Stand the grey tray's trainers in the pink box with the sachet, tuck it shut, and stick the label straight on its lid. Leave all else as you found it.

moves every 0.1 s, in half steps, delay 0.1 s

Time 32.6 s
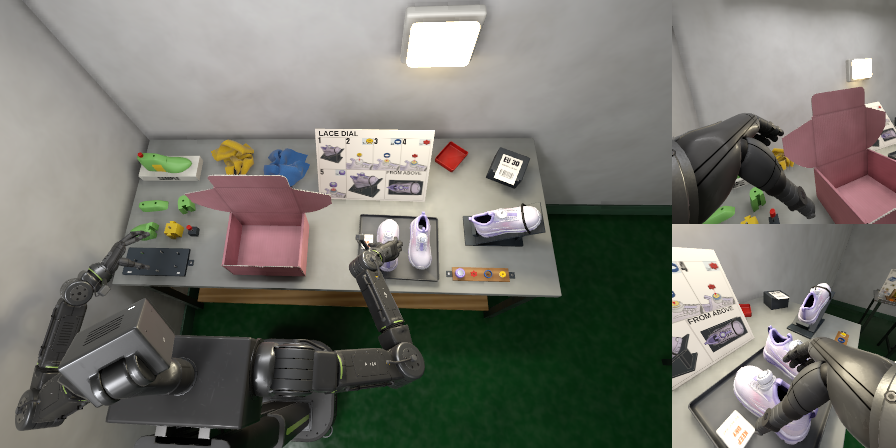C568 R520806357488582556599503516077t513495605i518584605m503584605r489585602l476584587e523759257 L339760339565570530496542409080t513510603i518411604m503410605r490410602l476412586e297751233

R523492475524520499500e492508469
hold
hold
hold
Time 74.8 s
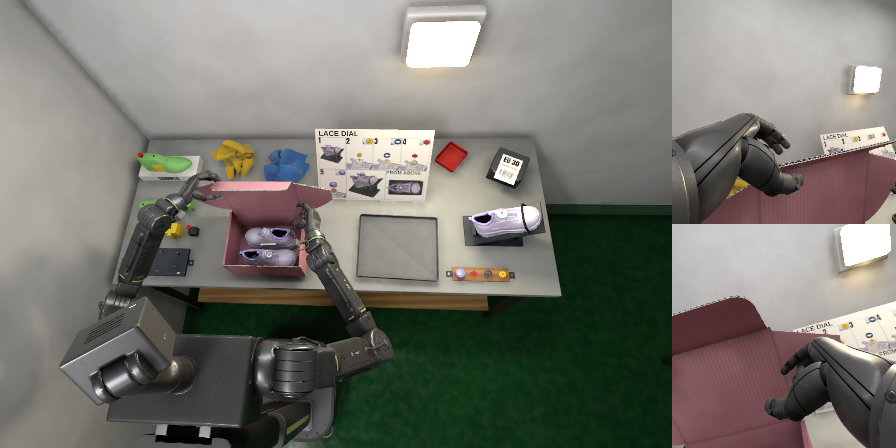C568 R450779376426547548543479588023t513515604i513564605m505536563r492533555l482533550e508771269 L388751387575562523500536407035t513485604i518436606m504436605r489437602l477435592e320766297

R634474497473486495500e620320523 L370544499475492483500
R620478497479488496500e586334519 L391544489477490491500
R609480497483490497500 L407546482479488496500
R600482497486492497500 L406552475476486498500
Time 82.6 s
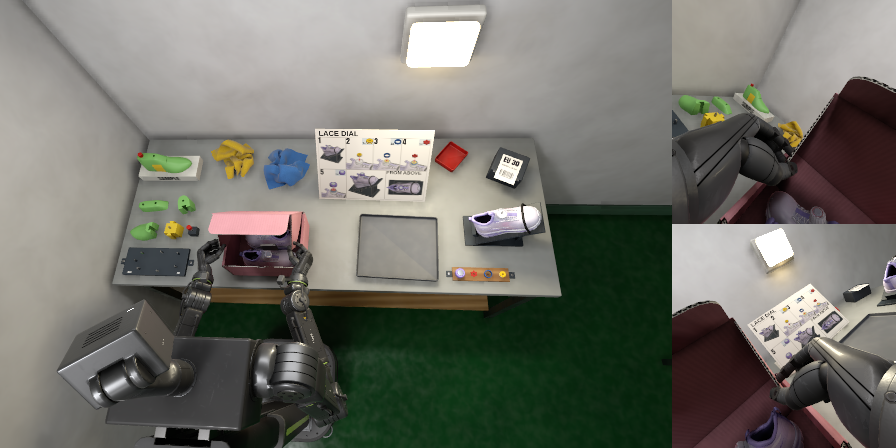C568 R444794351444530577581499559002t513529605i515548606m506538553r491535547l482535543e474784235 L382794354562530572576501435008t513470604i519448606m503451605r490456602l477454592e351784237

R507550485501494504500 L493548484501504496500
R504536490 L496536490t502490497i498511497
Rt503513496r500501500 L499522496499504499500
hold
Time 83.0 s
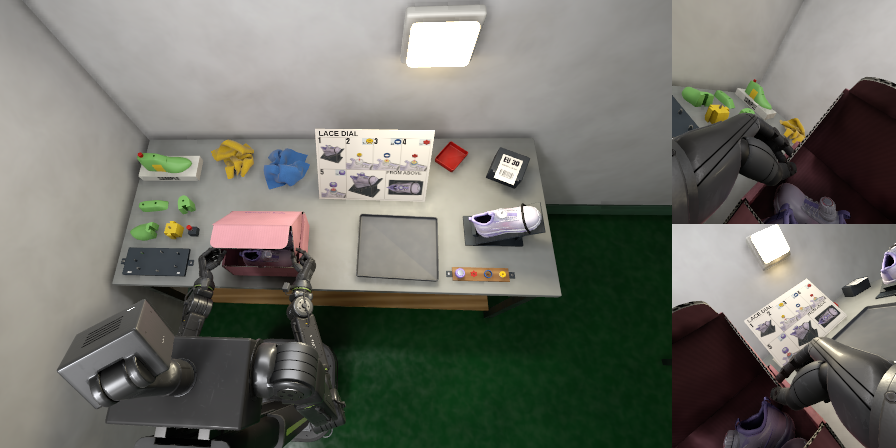C568 R445801349442527577580500560001t512529605i515548606m506538553r491535547l482535543e473783231 L381801351563528572575500434007t512469604i518449606m503451605r490456602l477454592e354783233

hold
R497504500 L501504501
hold
Lt502492498i500507498m500502500
Lt501497499i500502499m500501500
Lt500501500i500499500m500499500r500499500l500499500
Lt500501500i500498500m500498500r500498500l500498500
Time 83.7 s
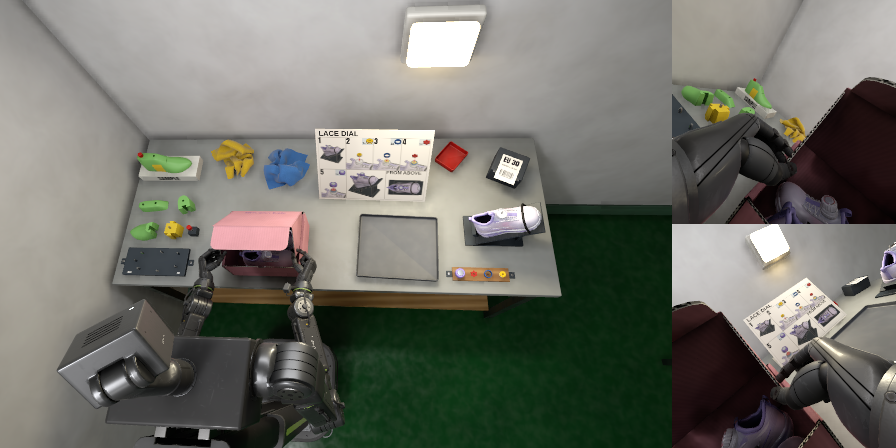C568 R445802349442527577580500560001t512529605i515548606m506538553r491536547l482535543e473782230 L381802351564528572575500433007t512470604i518449606m503451605r490456602l477454592e354783232

Rt504513496 Lt500502500i500498500m500497500r500497500l500497500
Lt500502500i500498500m500497500r500497500l500497500
Li500498500m500499500
hold
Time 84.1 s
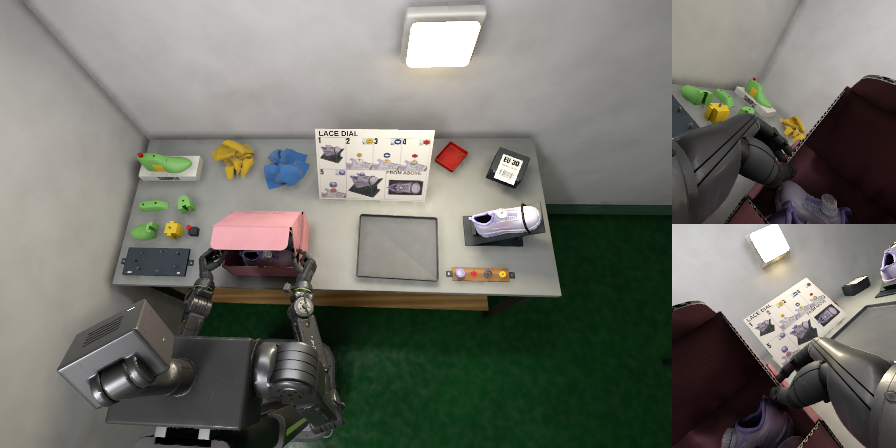C568 R445802349442527577580500560001t513529605i515548606m506538553r491536547l482535543e473782230 L381802351564528571574500433012t512472604i518447606m503448605r490453602l477451592e353783233

L499500499t500502500i499498500m500499500r500498500l500498500
L492494491t500508500i499492499m500493500r500489500l499488500
L480488483t501509500i500490499m500491500l500488500
L462478470i501494499r500491500l500490500
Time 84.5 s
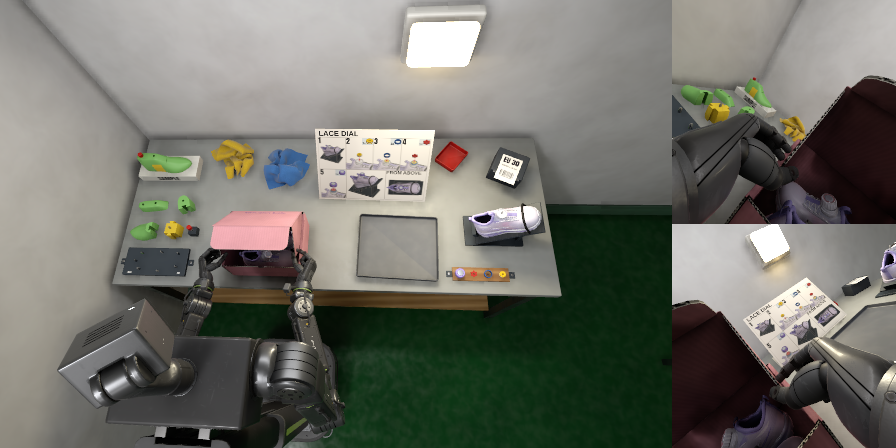C568 R445802349442527577580500560001t513530605i515548606m506538553r491536547l482535543e473782230 L381802351564528571574500433021t512477604i517442606m503444605r490447602l476444592e353783232

L452470463t501502500i501501500m500499500l501498500
L461468471497506506500t500505500i500498500m500496500r500493500l500495500
L483466491493516513500t500510500i500492500m500490500r500489500l500490500
L517464526487528524500t500515500i500486500m500485500r500487501l500486499
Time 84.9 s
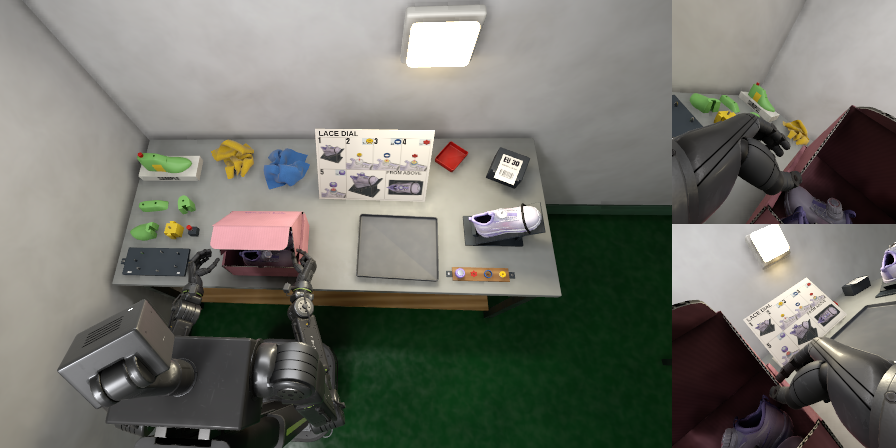C568 R445802349442527577580500560000t514530605i515548606m506538553r491536547l482535543e473782230 L374797346565530570573501432032t513483604i518437605m503438605r490438602l477436592e344780228

L539462551480540534500t500518500i500483500m500482500r500484501l500485497
L540458561474548539500t500518500i500484500m500482500r500481500l500486495
L525454557468552542500t500516499i500486499m500485500r500483499l500488495
L504446547467554541500
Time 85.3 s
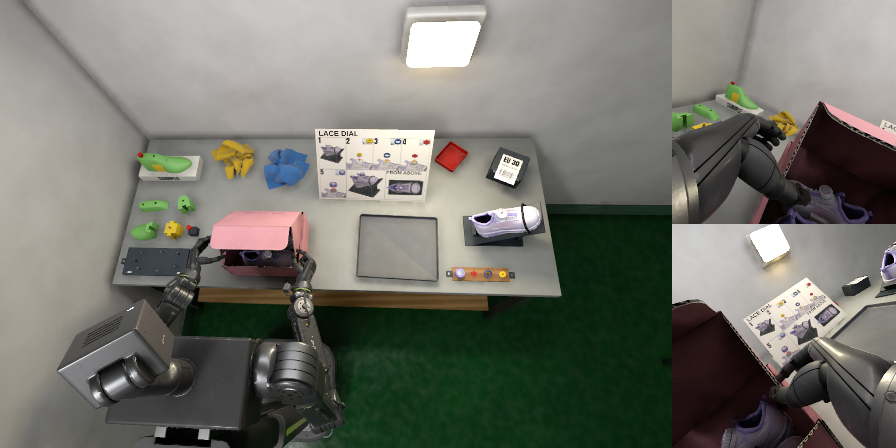C568 R445802349442528577580500560000t514530605i515548606m506538553r491536547l482535543e473782230 L380791353571548551556504417074t512504605i518417605m503417605r490417603l477418589e321777247

L485438539466554539500i500496499
L470430532464554538500
L457424528464554535500
L447418523464556532500
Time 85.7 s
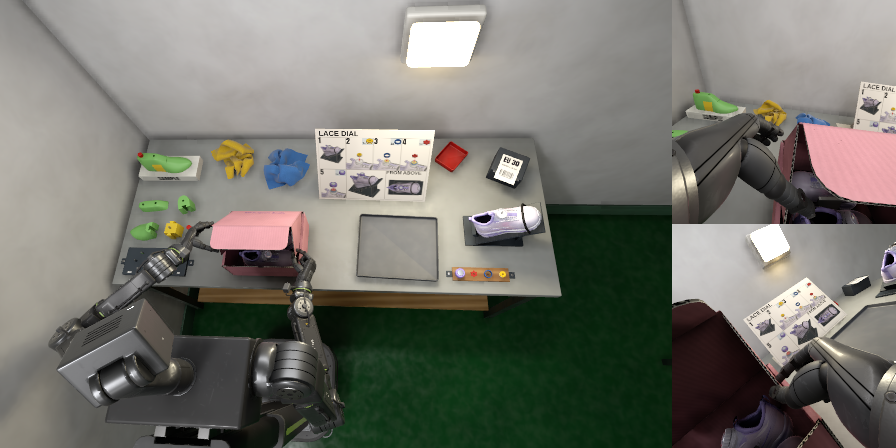C568 R445802349442528577580500560000t514530605i515548606m506538553r491536547l482535543e473782230 L378783359568571518529496404080t512511603i518411604m503411605r490410602l477412586e301759275

L445416521467556529500
L456428515473546521500
L473444510480534514500
L508460506487524510500
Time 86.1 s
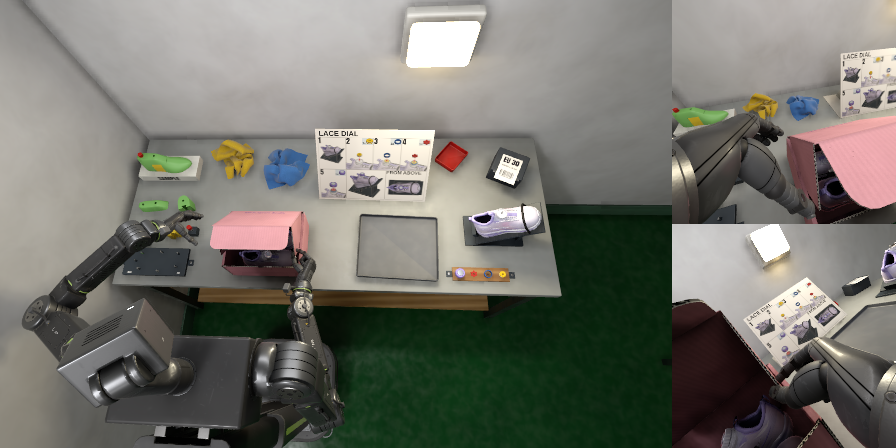C568 R445802349442528577580500560000t514530605i515548606m506538553r491536547l482535543e473782230 L369771361557581486503481402080t512511603i518411604m503411605r490410602l477412586e293741289

L544472505493516507500
L581482505496510504500
L606488505
L619492504e566516576
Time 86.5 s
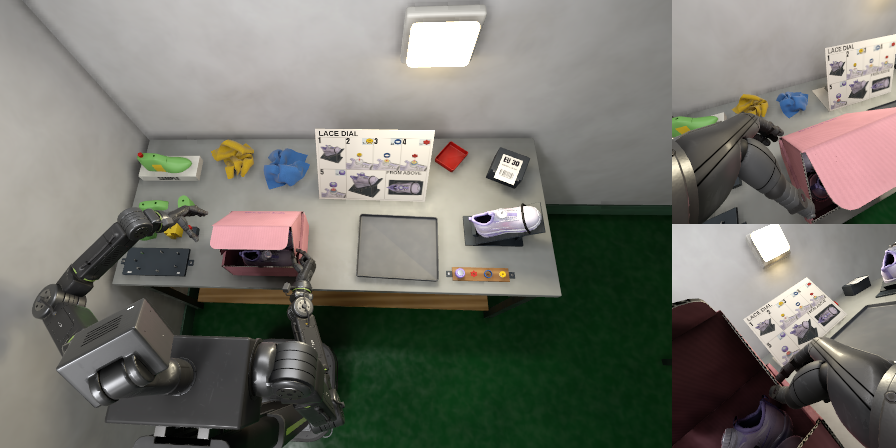C568 R445802349442528577580500560000t514530605i515548606m506538553r491536547l482535543e473782230 L377767362552582477495476403080t512511603i518411604m503411605r490410602l477412586e298741296

L623494500e563498576
L616498498e560490570
L608502496e563496562
L600508494e562494554
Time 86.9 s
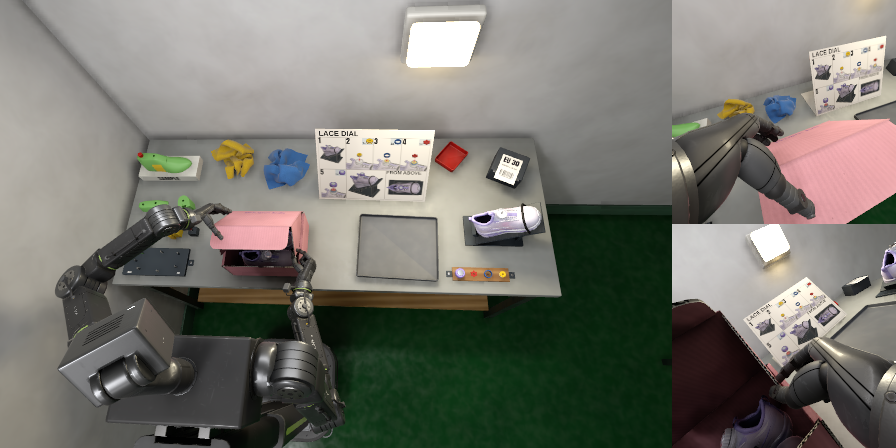C568 R445802349442528577580500560000t514530605i515547606m506538553r491536547l482535543e473783230 L396767362552582476495475403080t512511603i518411604m503411605r490410602l477412586e309743309

L592508494e560496547
L578508494e553500537
L561506494
L537504495
